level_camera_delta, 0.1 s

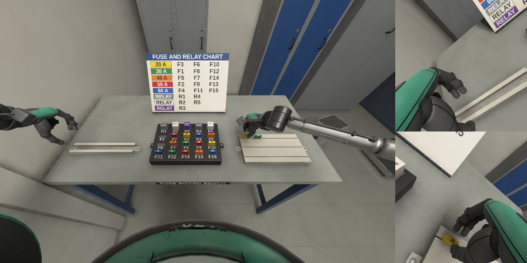R 228 489 399, 1 100 2, 0 -2 100, 19, tips 15 29 124, 24 64 125, 6 63 125, -10 41 66, -21 39 59. L -447 370 295, 0 100 0, -1 0 -100, 47, tips 15 -15 124, 24 -78 126, 7 -78 125, -10 -40 66, -22 -39 60. Base. Head 0 49. Camera 554, 0 77 64, 100 0 0

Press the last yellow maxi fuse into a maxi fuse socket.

R501500500500500500501t500500500i500500500m500500500r500499499l500500500 L500500500500500500501t500500500i500500500m500500500r500500499l500500500 B500500500
